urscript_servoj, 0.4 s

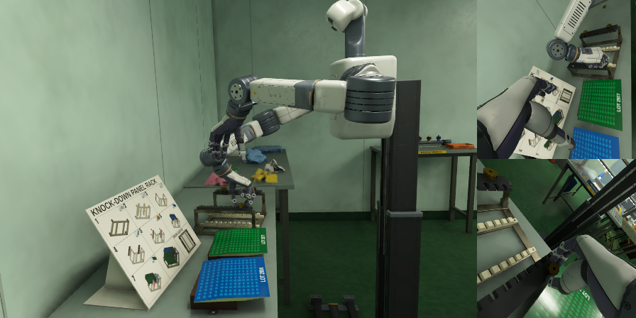R joints 68 -10 -95 41 96 -105 -147, 479 38 954, 0 0 -100, -94 -34 0, 25, tips 15 27 125, 24 68 125, 6 66 125, -10 40 66, -21 39 59. L joints 55 77 -51 116 96 -61 -17, 476 295 1174, 0 -1 -100, -64 77 0, 96, tips 15 12 123, 21 -106 124, 4 -106 125, -13 -107 122, -28 -104 102. Torso joints 872. Base. Camera 357 1312 1336, 10 -98 -16, -99 -9 -5
servoj([1.1849, -0.1728, -1.6541, 0.7149, 1.6781, -1.8247, -2.5590]) # right
rq_move(188) # right
set_thumb([0.015, 0.027, 0.125]) # right
set_index([0.024, 0.068, 0.125]) # right
set_middle([0.006, 0.066, 0.125]) # right
set_ring([-0.010, 0.040, 0.066]) # right
set_little([-0.021, 0.039, 0.059]) # right
servoj([0.9592, 1.3506, -0.8938, 2.0186, 1.6688, -1.0669, -0.2916]) # left
rq_move(0) # left
set_thumb([0.015, 0.012, 0.123]) # left
set_index([0.021, -0.106, 0.124]) # left
set_middle([0.004, -0.106, 0.125]) # left
set_ring([-0.013, -0.107, 0.122]) # left
set_little([-0.028, -0.104, 0.102]) # left
set_torso([0.872])
set_base([0.000, 0.000, 0.0000])

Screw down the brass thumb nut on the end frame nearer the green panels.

servoj([1.1535, -0.0434, -1.5536, 0.8286, 1.7680, -1.6764, -2.1714]) # right
rq_move(242) # right
set_thumb([0.017, 0.049, 0.118]) # right
set_index([0.022, 0.058, 0.123]) # right
set_middle([0.006, 0.056, 0.121]) # right
set_ring([-0.010, 0.040, 0.063]) # right
set_little([-0.021, 0.040, 0.057]) # right
servoj([0.9585, 1.3486, -0.8950, 2.0196, 1.6648, -1.0661, -0.2889]) # left
set_torso([0.873])
set_base([0.000, 0.000, 0.0002])
